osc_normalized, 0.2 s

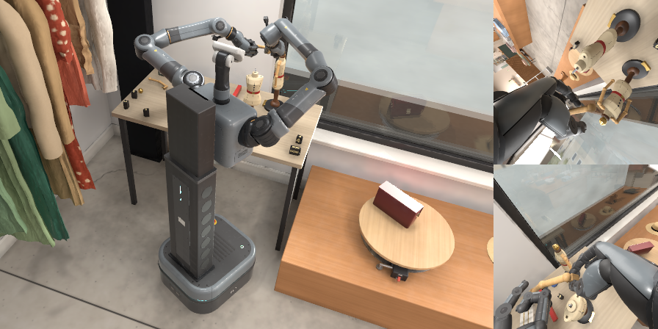R 492 138 445, 14 68 -72, 84 -46 -27, 0, tips 14 35 123, 25 58 124, 6 45 64, -14 42 57. L 508 243 417, 96 -9 -27, 22 84 50, 18, tips 17 -22 124, 26 -70 125, 6 -44 74, -13 -40 66. Base. Camera -967 -1007 1428, 57 47 -68, 69 -72 8

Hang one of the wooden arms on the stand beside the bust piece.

[0.000, 0.000, 0.000, 0.000, 0.000, 0.000, 0.99, 0.000, 0.000, 0.000, 0.000, 0.000, 0.000, 0.000, 0.000, 0.000, 0.000, 0.000, 0.000, -0.033, 0.006, 0.007, 0.000, 0.000, 0.000, 0.62, 0.000, 0.000, 0.000, 0.000, 0.000, 0.000, 0.000, 0.000, 0.000, 0.000, 0.000, 0.000, 0.000, 0.000, 0.000]
